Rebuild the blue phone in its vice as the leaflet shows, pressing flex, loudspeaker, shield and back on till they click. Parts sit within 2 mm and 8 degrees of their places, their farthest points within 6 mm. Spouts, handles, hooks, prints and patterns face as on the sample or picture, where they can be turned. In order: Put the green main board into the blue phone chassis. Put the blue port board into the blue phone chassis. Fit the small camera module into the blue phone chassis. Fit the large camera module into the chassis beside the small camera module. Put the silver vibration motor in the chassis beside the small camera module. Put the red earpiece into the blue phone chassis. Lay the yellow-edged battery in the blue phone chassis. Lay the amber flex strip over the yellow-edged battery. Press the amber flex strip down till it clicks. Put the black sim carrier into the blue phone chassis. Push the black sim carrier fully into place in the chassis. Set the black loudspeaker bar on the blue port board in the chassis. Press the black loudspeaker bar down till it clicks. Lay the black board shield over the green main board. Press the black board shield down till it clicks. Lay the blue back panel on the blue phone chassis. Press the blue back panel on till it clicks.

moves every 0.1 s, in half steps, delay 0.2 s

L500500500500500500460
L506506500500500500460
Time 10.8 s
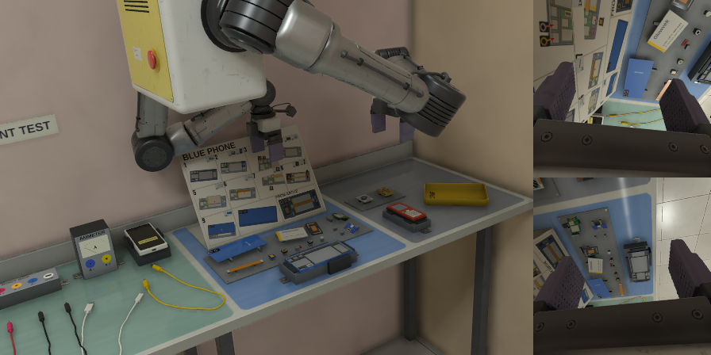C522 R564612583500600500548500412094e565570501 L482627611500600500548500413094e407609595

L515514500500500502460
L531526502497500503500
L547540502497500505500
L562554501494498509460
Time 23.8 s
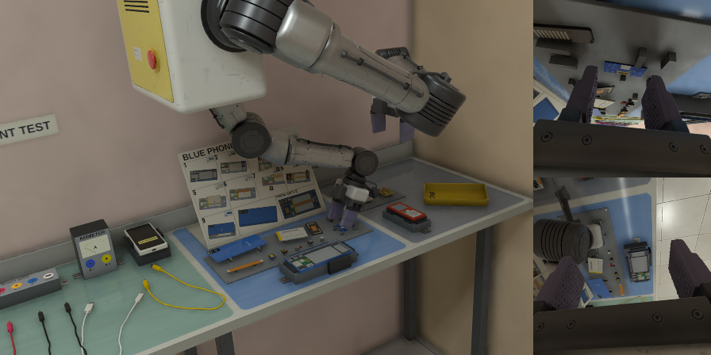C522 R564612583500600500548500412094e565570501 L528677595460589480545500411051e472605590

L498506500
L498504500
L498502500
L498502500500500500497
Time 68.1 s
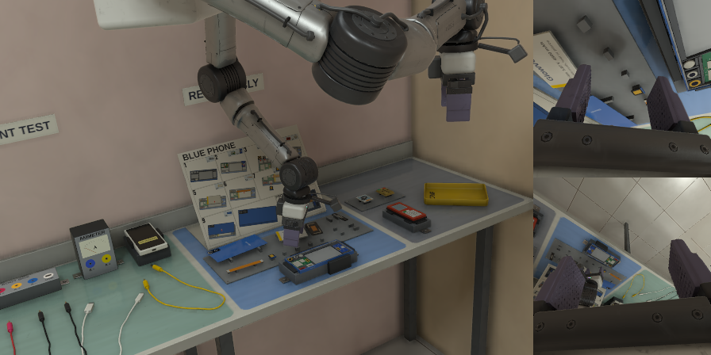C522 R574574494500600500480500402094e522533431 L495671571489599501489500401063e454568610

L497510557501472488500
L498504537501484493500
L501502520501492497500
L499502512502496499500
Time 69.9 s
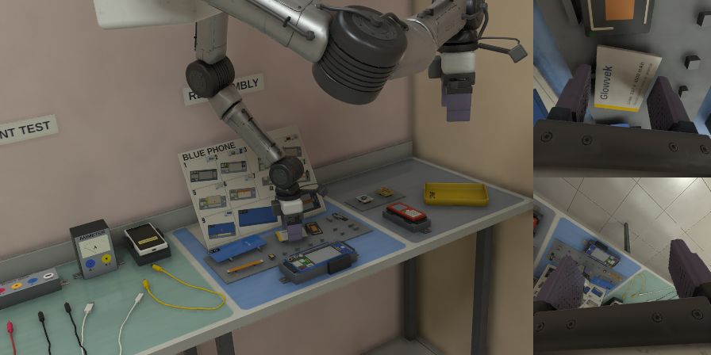C522 R574574494500600500480500402094e522533431 L495678588500600500520500402063e450567610

L498500501500500500488
hold
hold
hold
hold
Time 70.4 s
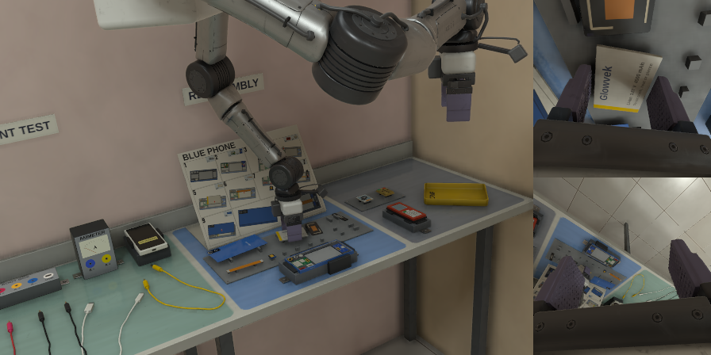C522 R574574494500600500480500402094e522533431 L495678588500600500520500402058e450567610

hold
L500500500500500500494
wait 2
L500494500
L502486499e497494512
L506478490500496500500e495494512
L513472476500492500500
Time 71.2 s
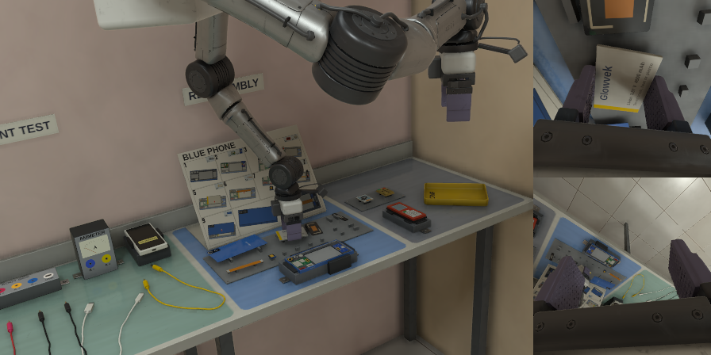C522 R574574494500600500480500402094e522533431 L495677588500600500520500402054e450567610

L524470448500488500500
L534470423500484500500
L544474407500482500500
L546482406500482500500
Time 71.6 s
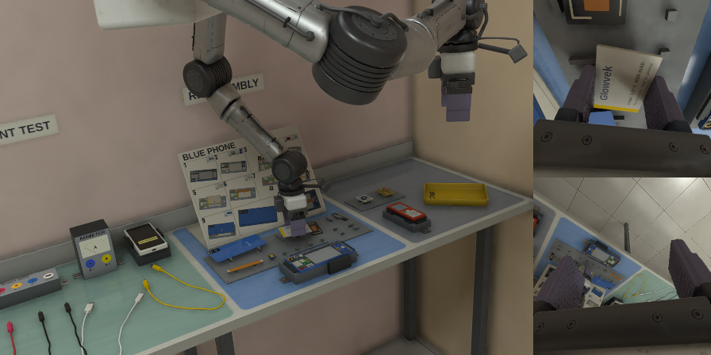C522 R574574494500600500480500402094e522533431 L498672580500600500526500404054e449567610

L546490406500480500500
L544496407500480500500
L537504417500484500500
L531512436499486498500
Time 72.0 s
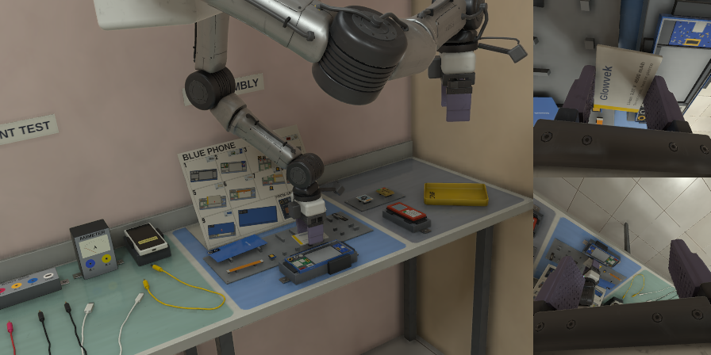C522 R574574494500600500480500402094e522533431 L509668558500600500541500409054e453573592

L517516463499490498500
L507514483500494500500
L502512495
L502508499
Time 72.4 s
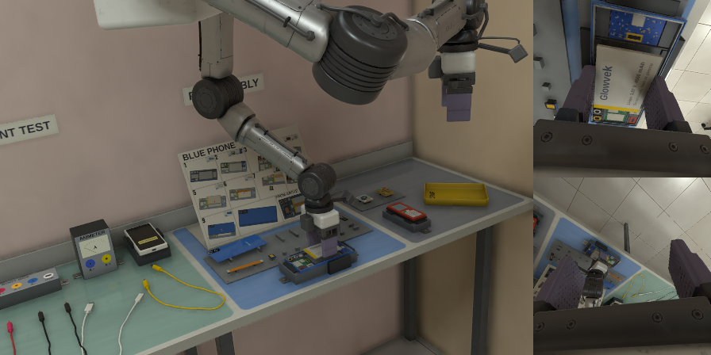C522 R574574494500600500480500402094e522533431 L513671549500600500548500412054e457576583

hold
hold
hold
hold
hold
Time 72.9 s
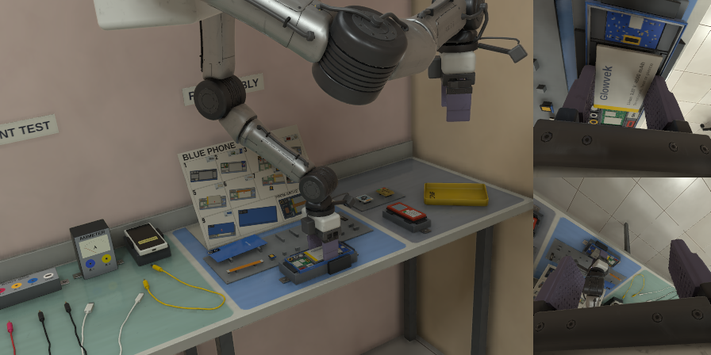C522 R574574494500600500480500402094e522533431 L513672549500600500548500412054e458576582

L500500500500500500510
L500500500500500500505
hold
hold
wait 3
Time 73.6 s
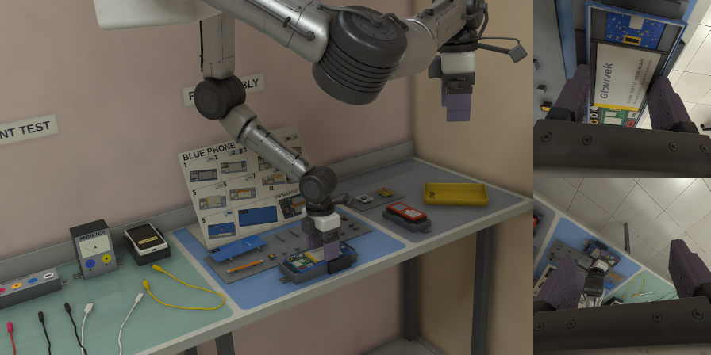C522 R574574494500600500480500402094e522533431 L513672549500600500548500412063e458576582

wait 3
L500494500500500500470
L496488500
L485482501
L466478503500502500500
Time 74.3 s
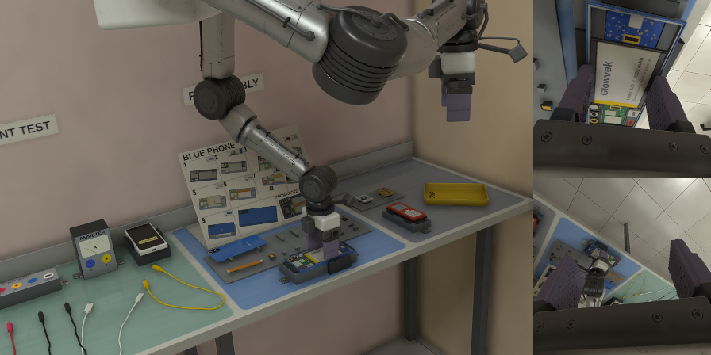C522 R574574494500600500480500402094e522533431 L513671548500600500548500412059e458576582

L437484504500504500500
L411494504500506500500e435482523
L396504502e432478520
L393510504500504500500e434476515
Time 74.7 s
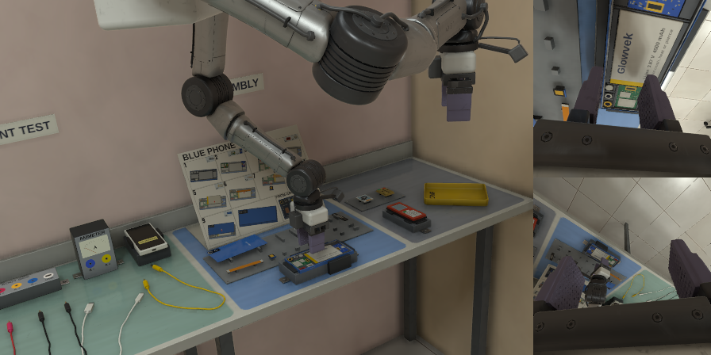C522 R574574494500600500480500402094e522533431 L501668549500600500546500411032e447573586

L394516503500504500500
L396518502500504500500
L403520503500504500500
L415518504
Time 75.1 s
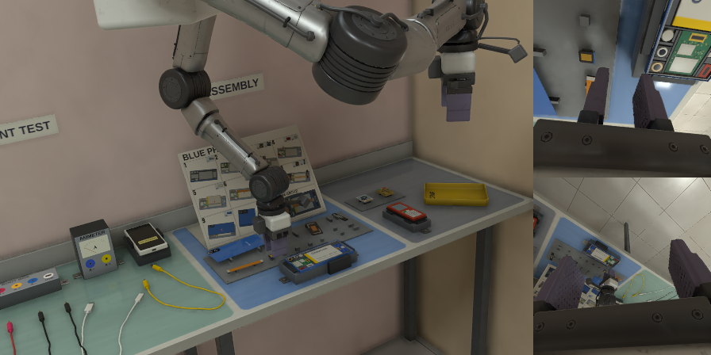C522 R574574494500600500480500402094e522533431 L481670550500600500544500410029e436569588

L439514503500502500500
L463508502
L482504500
L489504501
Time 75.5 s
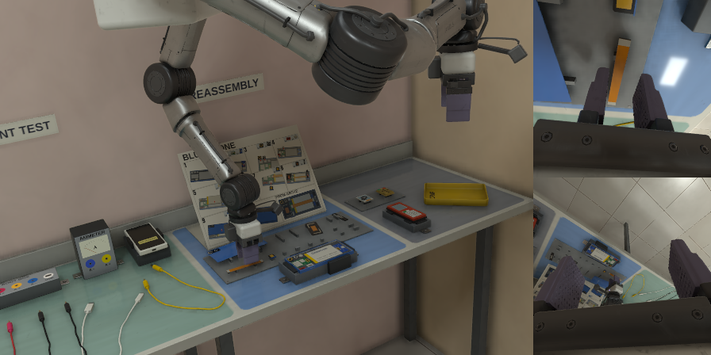C522 R574574494500600500480500402094e522533431 L466674550500600500542500409029e428565587

hold
hold
hold
hold
hold
